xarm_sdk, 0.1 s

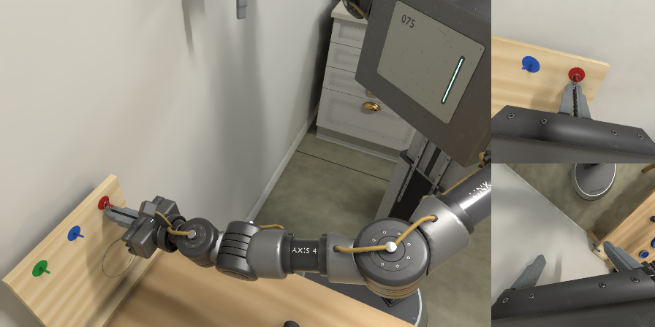R 390 -355 501, 0 0 -100, 0 100 0, 110. L 775 -78 252, 60 -78 -17, -79 -61 0, 4. Camera 748 457 869, -31 -63 -71, -90 44 0
right.set_servo_cartesian([389.9, -355.4, 501.0, 179.9, 0.1, 179.9])
right.set_gripper_position(850)
left.set_servo_cartesian([774.9, -77.8, 251.9, -179.6, -80.2, -52.6])
left.set_gripper_position(32)

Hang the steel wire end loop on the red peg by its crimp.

right.set_servo_cartesian([389.8, -355.6, 501.1, 179.9, 0.1, 179.9])
left.set_servo_cartesian([774.9, -77.9, 251.9, -179.6, -80.2, -52.7])
left.set_gripper_position(2)
